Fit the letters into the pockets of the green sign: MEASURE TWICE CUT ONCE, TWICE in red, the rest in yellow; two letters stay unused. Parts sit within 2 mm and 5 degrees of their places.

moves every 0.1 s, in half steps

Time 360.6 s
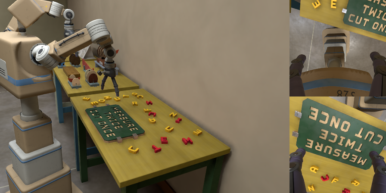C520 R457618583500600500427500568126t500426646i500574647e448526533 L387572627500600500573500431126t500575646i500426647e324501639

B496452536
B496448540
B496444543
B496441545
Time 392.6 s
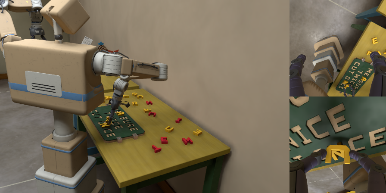C520 R456661574473596503511506401044t500470646i500530646e526579558 L332572636500600500558500581126t500575646i500426647e303505589

R443498581549416495500
R443498581550414491500
R444496579550418487500
R442498580549418484500e448498547
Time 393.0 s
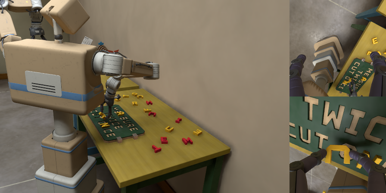C520 R444661592472594520566533433044t500470646i500530646e516581568 L332572636500600500558500581126t500575646i500426647e303505589

R441498582548416480500e444496545
R443498583550418476500e442498540
R443498581551420472500
R446500580550422470500
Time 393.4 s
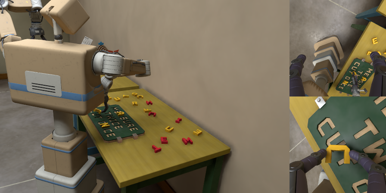C520 R431661610473589535595531494044t500470646i500530646e503580578 L332572636500600500558500581126t500575646i500426647e303505589

R447504578548424465500
R450508575546430464500
R464514555534448472500
R478518535522466483500
